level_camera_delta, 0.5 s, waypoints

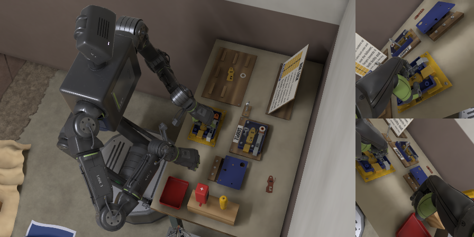R -74 1665 682, -1 100 0, 100 1 8, 0, tips 21 44 80, 18 47 124, 6 44 74, -10 40 66, -22 39 60. L -12 1735 880, -1 100 8, -94 -3 34, 10, tips 18 -29 107, 18 -64 108, 6 -43 67, -10 -41 60, -21 -40 54. Base. Camera 1755, -6 88 47, 100 7 0

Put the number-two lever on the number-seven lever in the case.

R500500500500500500500t500500500i500501501m500500500r500500500l500500500 L500500500500500500512t499509500i499493500m500500505r500499503l500501504 B500500500
